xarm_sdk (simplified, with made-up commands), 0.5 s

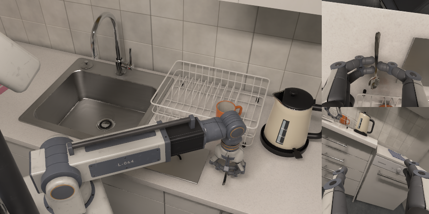R 555 -480 -6, 69 72 -7, 67 -60 43, 126, tips 0 -75 146, 12 74 147, -12 74 147. L 569 119 43, 6 4 -100, -75 67 -2, 3, tips 0 12 129, 12 -9 130, -12 -7 131. Camera 84 -494 1028, 28 69 -67, 92 -39 -3
right.set_servo_cartesian([555.5, -479.9, -6.0, 99.2, -64.2, 127.7])
right.set_gripper_position(850)
right.move_thumb(0.0, -74.9, 145.6)
right.move_index(11.5, 73.6, 146.7)
right.move_middle(-11.5, 73.6, 146.7)
left.set_servo_cartesian([568.7, 119.0, 43.2, -178.8, 4.2, -131.6])
left.set_gripper_position(18)
left.move_thumb(0.0, 11.6, 129.1)
left.move_index(11.5, -8.7, 130.0)
left.move_middle(-11.5, -7.4, 130.7)

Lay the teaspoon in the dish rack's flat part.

right.set_servo_cartesian([555.4, -479.9, -6.1, 99.2, -64.1, 127.7])
left.set_servo_cartesian([568.4, 133.3, 73.1, -175.2, -0.9, -114.6])
left.set_gripper_position(0)
left.move_thumb(0.0, 8.7, 127.6)
left.move_index(11.5, -6.6, 129.3)
left.move_middle(-11.5, -5.5, 129.7)
